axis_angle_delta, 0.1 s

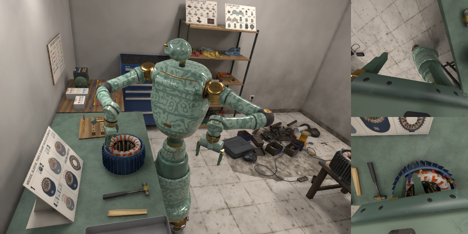R 511 -172 991, 13 -9 -99, -56 -83 0, 20. L 338 358 1040, 0 -1 -100, 0 -100 1, 110. Base. Camera 1245 585 1772, -78 -38 -49, -49 86 11

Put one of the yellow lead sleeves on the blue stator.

right position: 0.0 0.0 1.2
left position: 0.0 0.0 0.0
base: 0.0 0.0 0.0
